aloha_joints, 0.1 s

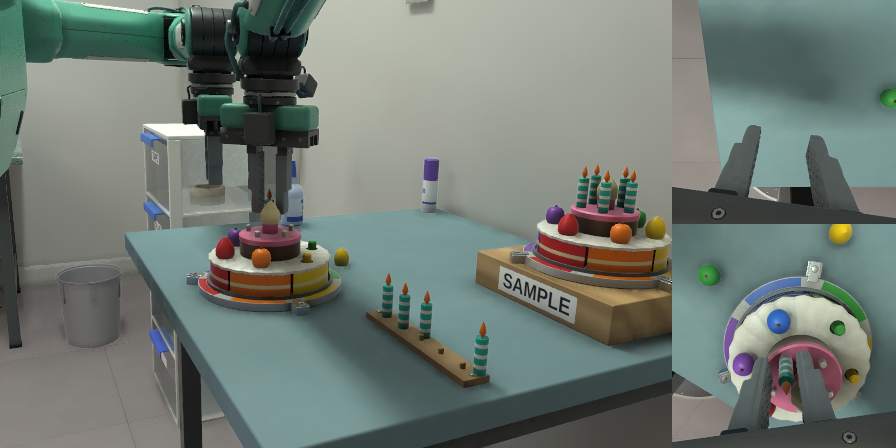R joints 111 31 -114 125 -82 69 33, 436 -97 99, 0 0 -100, 83 -56 0, 20. L joints 90 40 -91 132 89 -90 -92, 402 120 102, 0 0 -100, -7 -100 0, 37. Torso joints 558. Camera 248 -854 260, 33 91 -23, 94 -34 3
[1.565, 0.694, -1.584, 2.300, 1.551, -1.563, -1.607, 0.34, 1.941, 0.547, -1.998, 2.178, -1.437, 1.212, 0.568, 0.19, 0.558]

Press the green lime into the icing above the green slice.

[1.559, 0.672, -1.587, 2.287, 1.544, -1.561, -1.589, 0.34, 1.979, 0.577, -1.965, 2.179, -1.380, 1.251, 0.532, 0.19, 0.558]
